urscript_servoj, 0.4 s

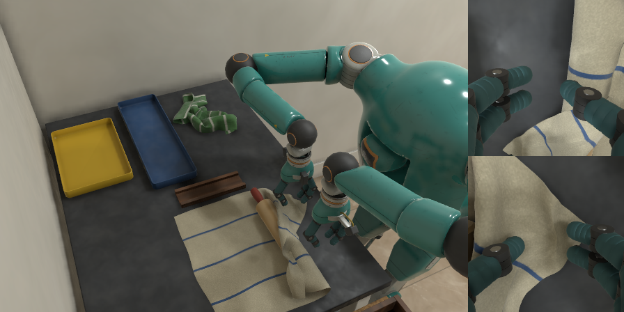R joints 99 53 -75 131 84 -87 -76, 344 -84 37, -1 0 -100, -100 7 1, 35, tips 0 -27 146, 12 25 147, -12 26 147. L joints 123 61 -93 128 -82 73 90, 374 99 90, 0 0 -100, 100 -3 0, 23, tips 0 21 145, 12 -20 147, -12 -19 146. Torso joints 408. Base. Camera 833 576 932, -31 -67 -67, -91 42 0
servoj([1.7248, 0.9300, -1.3038, 2.2871, 1.4702, -1.5190, -1.3306]) # right
rq_move(183) # right
set_thumb([0.000, -0.027, 0.146]) # right
set_index([0.012, 0.025, 0.147]) # right
set_middle([-0.012, 0.026, 0.147]) # right
servoj([2.1477, 1.0650, -1.6220, 2.2424, -1.4275, 1.2677, 1.5653]) # left
rq_move(208) # left
set_thumb([0.000, 0.021, 0.145]) # left
set_index([0.012, -0.020, 0.147]) # left
set_middle([-0.012, -0.019, 0.146]) # left
set_torso([0.408])
set_base([0.000, 0.000, 0.0000])

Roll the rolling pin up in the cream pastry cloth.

servoj([1.6819, 0.9161, -1.3382, 2.2779, 1.4031, -1.4973, -1.3309]) # right
rq_move(182) # right
set_index([0.012, 0.026, 0.147]) # right
set_thumb([0.000, 0.020, 0.145]) # left
set_middle([-0.012, -0.020, 0.146]) # left
